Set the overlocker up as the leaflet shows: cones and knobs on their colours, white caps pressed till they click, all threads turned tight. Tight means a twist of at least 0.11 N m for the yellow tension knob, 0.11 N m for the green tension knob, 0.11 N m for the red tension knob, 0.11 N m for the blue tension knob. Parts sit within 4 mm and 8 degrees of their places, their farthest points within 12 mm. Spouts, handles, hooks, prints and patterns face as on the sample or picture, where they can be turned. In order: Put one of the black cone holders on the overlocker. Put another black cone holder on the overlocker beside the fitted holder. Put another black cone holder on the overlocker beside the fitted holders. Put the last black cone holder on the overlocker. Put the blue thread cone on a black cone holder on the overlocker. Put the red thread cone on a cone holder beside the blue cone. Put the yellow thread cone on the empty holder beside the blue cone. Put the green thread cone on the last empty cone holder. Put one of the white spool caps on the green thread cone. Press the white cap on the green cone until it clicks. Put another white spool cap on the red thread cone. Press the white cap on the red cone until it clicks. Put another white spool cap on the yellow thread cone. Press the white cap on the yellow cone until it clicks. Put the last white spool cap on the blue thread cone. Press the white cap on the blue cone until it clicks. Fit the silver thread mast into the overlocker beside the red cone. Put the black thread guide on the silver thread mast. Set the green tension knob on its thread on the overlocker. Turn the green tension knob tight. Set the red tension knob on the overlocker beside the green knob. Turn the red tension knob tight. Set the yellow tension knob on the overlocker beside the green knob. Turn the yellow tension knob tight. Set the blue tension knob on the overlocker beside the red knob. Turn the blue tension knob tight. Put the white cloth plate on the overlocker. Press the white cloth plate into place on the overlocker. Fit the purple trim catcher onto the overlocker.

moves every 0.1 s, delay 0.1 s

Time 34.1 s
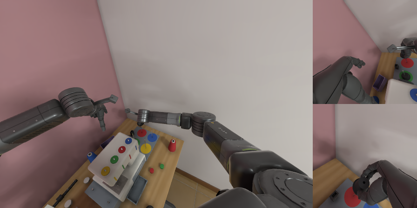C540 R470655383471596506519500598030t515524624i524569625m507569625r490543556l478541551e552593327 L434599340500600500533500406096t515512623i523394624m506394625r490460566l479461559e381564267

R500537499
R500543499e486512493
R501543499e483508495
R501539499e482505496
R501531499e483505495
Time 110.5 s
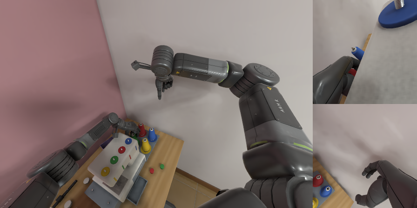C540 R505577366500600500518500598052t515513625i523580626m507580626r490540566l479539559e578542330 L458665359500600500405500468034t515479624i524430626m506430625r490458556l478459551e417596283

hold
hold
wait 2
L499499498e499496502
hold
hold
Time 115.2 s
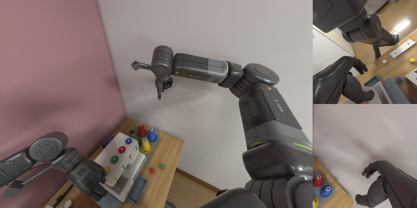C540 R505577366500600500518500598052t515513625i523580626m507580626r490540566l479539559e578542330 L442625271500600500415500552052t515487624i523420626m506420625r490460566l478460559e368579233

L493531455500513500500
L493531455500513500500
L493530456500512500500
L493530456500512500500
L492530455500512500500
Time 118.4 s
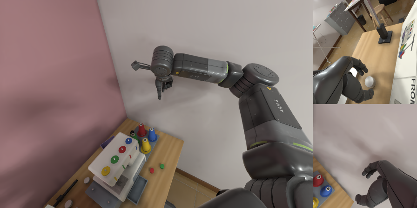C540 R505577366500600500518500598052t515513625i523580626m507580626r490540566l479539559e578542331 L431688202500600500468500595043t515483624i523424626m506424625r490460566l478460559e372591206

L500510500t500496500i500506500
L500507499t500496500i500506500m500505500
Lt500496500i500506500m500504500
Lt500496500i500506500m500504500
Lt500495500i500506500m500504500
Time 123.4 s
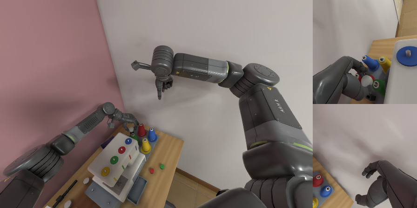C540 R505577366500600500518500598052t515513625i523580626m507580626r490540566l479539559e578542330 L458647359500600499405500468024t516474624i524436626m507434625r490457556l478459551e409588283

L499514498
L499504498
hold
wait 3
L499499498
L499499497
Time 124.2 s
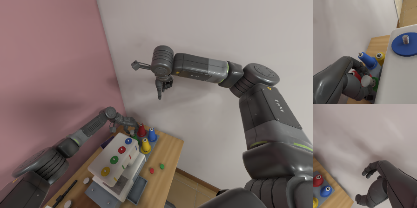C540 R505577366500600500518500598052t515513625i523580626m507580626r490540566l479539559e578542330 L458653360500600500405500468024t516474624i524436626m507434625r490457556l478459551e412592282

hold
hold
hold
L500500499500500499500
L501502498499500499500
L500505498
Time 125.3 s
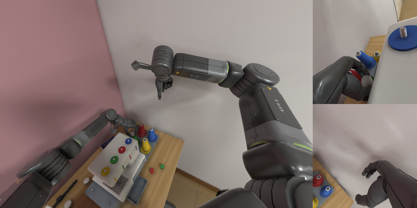C540 R505577366500600500518500598052t515513625i523580626m507580626r490540566l479539559e578542330 L458657359501600499405500468024t516474624i524436626m507434625r490457556l478459551e413593282

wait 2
Lt501487497i499508498m499505498
Lt500496499i500503499m500502499
Lt500501500i500499500m500499500
Lt500501500i500498500
Lt500501500i500498500m500498500
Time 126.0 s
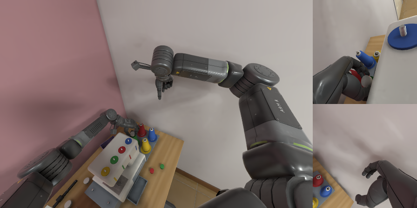C540 R505577366500600500518500598052t515513625i523580626m507580626r490540566l479539559e578542330 L458657359501600499405500468027t516476624i524435626m506433624r490457556l478459551e413593282

Lt500502500i500498500m500497500
Lt500506500i499493500m500494500r500501501l500501501
Li499491500m500494501r500500503l500501504
Lt500503500r500502506l500501503
Li500497500r500501503l501502503
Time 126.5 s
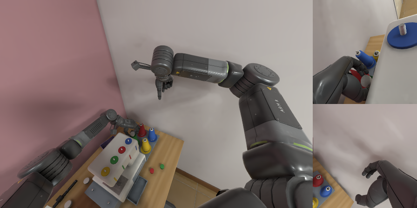C540 R505577366500600500518500598052t515513625i523580626m507580626r490540566l479539559e578542330 L458657359501600499405500468040t516482624i523426626m506426625r490458559l478460554e414594282

L500497499r501503504l501502503
L500491499t499499500r500502503l501501503
L500485499r500501503e494492501
L504485500r500500502l501500502
L509488502l500500502
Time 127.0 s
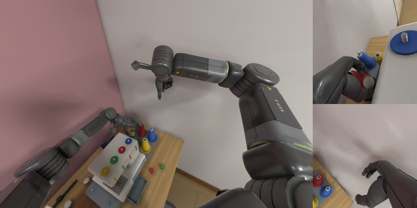C540 R505577366500600500518500598052t515513625i523580626m507580626r490540566l479539559e578542330 L459654359501600499405500468040t515481624i523425626m506426625r490461564l479461558e412592282

L514493504r500499502
L515498505
L510502503
L502504500
L498506498
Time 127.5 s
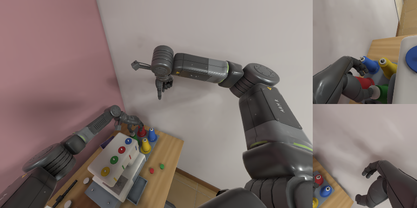C540 R505577366500600500518500598052t515513625i523580626m507580626r490540566l479539559e578542330 L464653362501600499405500468040t515481624i523425626m506426625r490460566l478461560e416591285

L499507498
L499512498
L499516498
L499519497
L498522497500500499500
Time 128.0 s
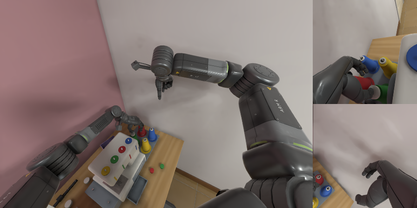C540 R505577366500600500518500598052t515513625i523580626m507580626r490540566l479539559e578542331 L465653363500600499405500468042t516482624i523425626m506426625r490460566l478461560e418591287

hold
Lt498496501
hold
Lt498496501
R499502502t500502500i500499500m500498500 L497518496t498495501
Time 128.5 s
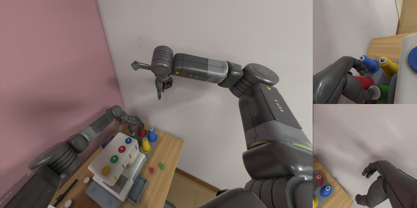C540 R505577366500600500518500598052t515513625i523580626m507580626r490540566l479539559e578542331 L465654364498600499405498467042t516483624i523425626m506426625r490460566l478461560e419590288

R501509501500503500500t500505500i500498500m500497500 L498501497500500498500t497495501
R503518499500507500500t500502500i500499500m500499500 L498480497500500499500e484492497
R507529495500512500500 L496462492e472486494
R510536490500515500500e500506501 L493455482t501501500e465485489
R511540487500517500500e499505501 L489456474t502502500
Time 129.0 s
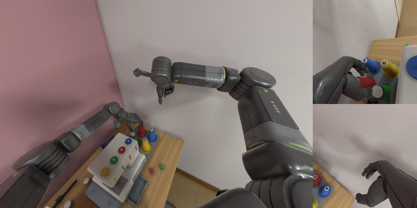C540 R509590363500600500534501594049t515515625i523579626m507579626r490540566l479539559e579546329 L463641358498600499405498468038t513478625i523425626m506426625r490460566l478461560e408586283

R511540488500517500500e495505502 L487456472
R512543490500517499500e494510503 L486457471500500500500
R511540492500517500500e495513503 L486457470
R508531494500513500500e495509503 L486459470
R506521495500509500500e494502502 L485459470
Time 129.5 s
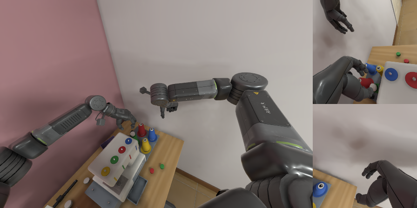C540 R514610360500600500559500581049t515515625i523579626m507579626r490540566l479539559e577550331 L457621345498600500405498467039t515480625i523425626m506426625r490460566l478461560e394579276

R503510496e497497501 L485459470
L487462472
L490470478
L493480485
L497489492
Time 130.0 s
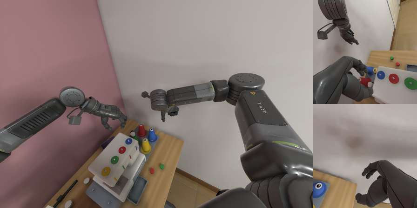C540 R516615359500600500563500578049t515515625i523579626m507579626r490540566l479539559e577551332 L450603332498600500405498467039t515480625i523425626m506426625r490460566l478461560e382571267

hold
hold
hold
hold
hold
R500498498
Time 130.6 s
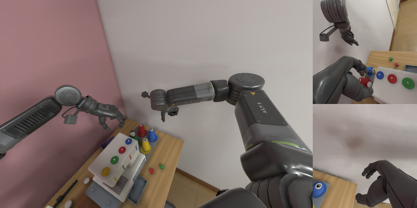C540 R515615359500600500563500578049t515515625i523579626m507579626r490540566l479539559e576551332 L450601330498600499405498468039t515480625i523425626m506426625r490460566l478461560e381570266

hold
hold
hold
B500500502
B500501508
B501502516
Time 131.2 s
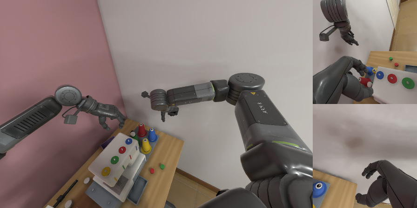C540 R515614359499600500563500578049t515515625i523579626m507579626r490540566l479539559e576550332 L450601330498600499405498468039t515480625i523425626m506426625r490460566l478461560e381570266

R499498498 B501503525
B501504533
B501505541
L499499498 B501506549
B501507555
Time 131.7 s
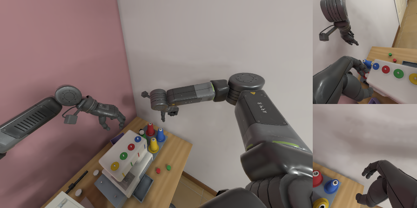C540 R515614359499600500563501578049t515515625i523579626m507579626r490540566l479539559e578550330 L450601330498600499405498468039t515480625i523425626m506426625r490460566l478461560e382570268

B502507561
B502507566
B502508571
B502509575
B502510578
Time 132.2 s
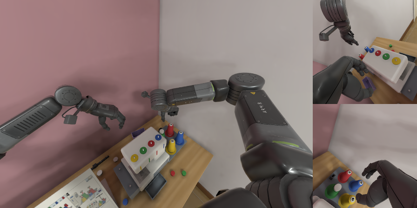C540 R515614359500600500563501578049t515515625i523579626m507579626r490540566l479539559e576550331 L450601330498600499405498468039t515480625i523425626m506426625r490460566l478461560e381570266

B502510579
B502510582
B501509581
B501509581
B502509578
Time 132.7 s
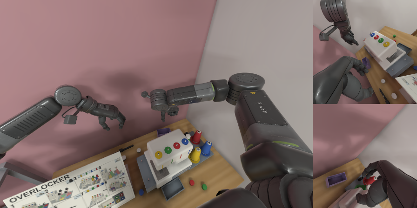C540 R515614358500600500563500578049t515515625i523579626m507579626r490540566l479539559e577550331 L450601330499600499405498468039t515480625i523425626m506426625r490460566l478461560e381570266

R501499499 B502509577
B502509572
B502509568
B502508563
B501506556
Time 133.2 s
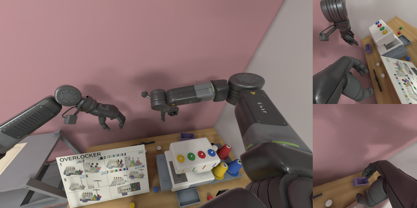C540 R515614359500600500563500578049t515515625i523579626m507579626r490540566l479539559e579550330 L450601330499600499405498468039t515480625i523425626m506426625r490460566l478461560e383570268

B501505550
B501505543
B501504536
B501503527
B501503519
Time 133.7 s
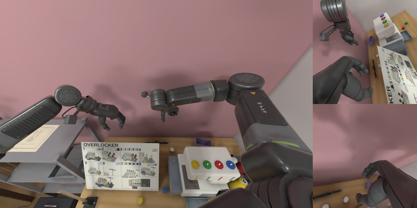C540 R515614359500600500563500578049t515515625i523579626m507579626r490540566l479539559e577550332 L450601330499600499405498468039t515480625i523425626m506426625r490460566l478461560e381570266

B501502510
hold
hold
hold
hold
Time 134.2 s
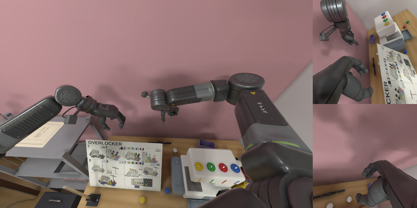C540 R515614359500600500563500578049t515515625i523579626m507579626r490540566l479539559e576550332 L450601330498600499405498468039t515480625i523425626m506426625r490460566l478461560e381570266

hold
hold
R502506497500504500500
R506517495500508500500
R510531493500513500500
R512541492500516500500
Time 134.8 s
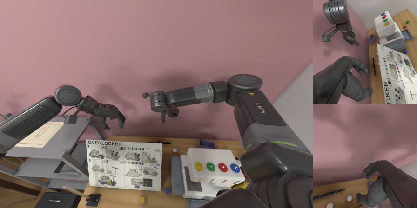C540 R517618358500600500567501574049t515515625i523579626m507579626r490540566l479539559e576552332 L450601330498600499405498468039t515480625i523425626m506426625r490460566l478461560e381570266

R513544491500518500500
R514545491500518500500
R514546490500518500500
R513546490501519500500
R513545491501518500500
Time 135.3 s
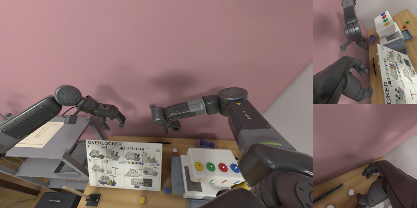C540 R524645353500600500589501545049t515515625i523579626m507579626r490540566l479539559e573570332 L450601330498600499405498468039t515480625i523425626m506426625r490460566l478461560e381570266

R513545491500518500500
R513545490500518500500
R514546490500519500500
R513545491500518500500
R512542491500517500500
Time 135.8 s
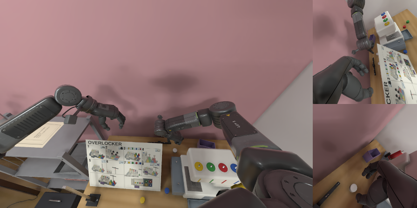C540 R531668349500600500599500514049t515515625i523579626m507579626r490540566l479539559e571582329 L450601330498600499405498468039t515480625i523425626m506426625r490460566l478461560e381570266

R509533493500512500500
R505523496500506500500
R502512498
R501503499501501500500
hold
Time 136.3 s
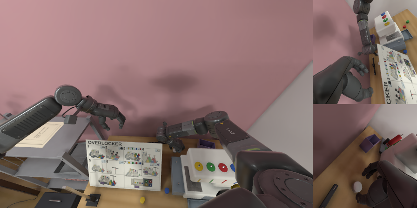C540 R535684346500600500600500496049t515515625i523579626m507579626r490540566l479539559e568591326 L450601330498600499405498468039t515480625i523425626m506426625r490460566l478461560e381570266

R500498499500500500500
R500499500t500502500i500497500m500497500
R500505500t500505500i500495500m500494500
R499511499i500495500
R499513499t500505500i500494500m500494500
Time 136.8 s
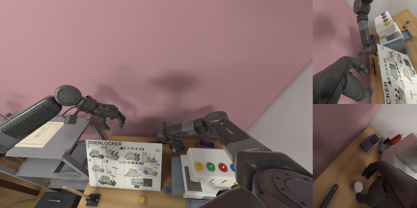C540 R535686347500600500600500495044t515517625i523577626m507576626r490540566l479539559e567592326 L450601330498600499405498468039t515480625i523425626m506426625r490460566l478461560e381570266

R500512499t500504500i500494500m500494500
R500510499t500504500i500494500m500494500
R500507499t500505500i500494500m500494500
Rt500505500i500494500m500494500
Rt500502500i500494500m500494500
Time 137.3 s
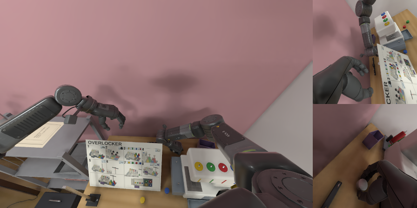C540 R535692346500600500600500495029t515523625i523568626m507567626r490540566l479539559e564596324 L450601330498600499405498468039t515480625i523425626m506426625r490460566l478461560e381570266

Rt500505499i500498499m500498499
Rt501512497i499496498m499496498r500501498l500501498
Rt501519495i499494498m499494497r500500497l501500497
Rt501519495i499492498m499493497l501500497
R500499499i499490497m500491496r500500497l501500497
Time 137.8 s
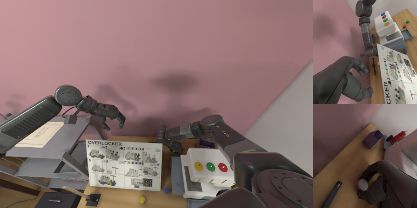C540 R535692346500600500600500495025t515526624i524566626m506565626r490540564l479539557e564596324 L450601330498600499405498468039t515480625i523425626m506426625r490460566l478461560e381570266

R500497499r500500497
R500488499l500500498
R501477499m500492497r500500497l500500498
R504462499500501500500
R508451497499503500500r500501497l500501498
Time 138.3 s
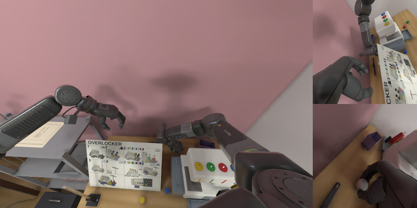C540 R535685346500600500600500495024t515525624i524565625m506564625r490540560l479539554e569591326 L450601330498600499405498468039t515480625i523425626m506426625r490460566l478461560e381570266

R512446495499504500500
R515446494500505500500
R518448493500506500500r499501498l500501499
R521449492500508499500e528469497
R527452490499510499500e531469493
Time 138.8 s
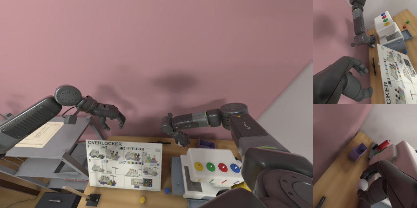C540 R541660344499600500599501488024t515525624i524565625m506564625r490541557l479540552e582578326 L450601330498600499405498468039t515480625i523425626m506426625r490460566l478461560e381570266

R533455489499512500500r500502499l500501499e534473487
R537460487500513500500
R540464485500514499500
R543468484499515499500
R545470484499516500500
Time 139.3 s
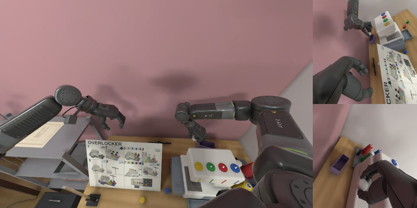C540 R559637338500600500594500466024t515525624i524565625m506564625r490543556l478542551e601565318 L450601330498600499405498468039t515480625i523425626m506426625r490460566l478461560e381570266

R547475483500517500500
R549481482500518499500
R551485482500518499500
R550488482500518500500
R550494481500518500500
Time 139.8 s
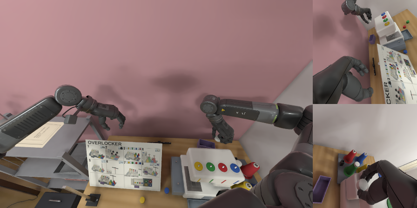C540 R586625329500600500578500438024t515525624i524565625m506564625r490543556l478542551e621559296 L449601330498600499405498468039t515480625i523425626m506426625r490460566l478461560e381570266

R550502481500518499500
R549513482500518499500
R546522484500517499500
R544527484500516499500
R544528484500516500500
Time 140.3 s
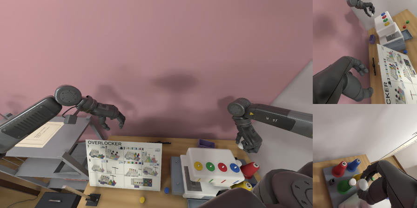C540 R615631320500600500551500414024t515525624i524565625m506564625r490543556l478542551e629555275 L449601331498600499405498468039t515480625i523425626m506426625r490460566l478461560e381570266

R545528484500516500500e503500489
R543527485500515499500e502502494
R538525485500513499500
R530522489500510500500
R516521494500506500500
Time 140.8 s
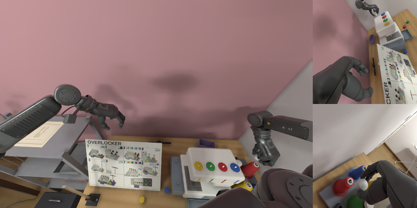C540 R638645311500600499525499403024t515525624i524565625m506564625r490543556l478542551e630555273 L449600331498600499405498468039t515480625i523425626m506426625r490460566l478461560e380569266

R504520498
R499512499
Rt502518495
hold
hold
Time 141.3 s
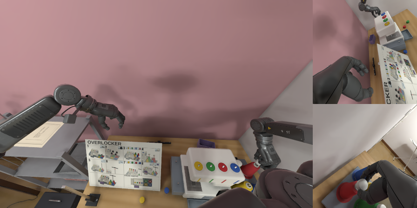C540 R641653310500600499522499402024t515525624i524565625m506564625r490543556l478542551e629556276 L449600330498600499405498468039t515480625i523425626m506426625r490460566l478461560e380570266

R499499500
hold
R497501499501500499500
R496503498
R497505498
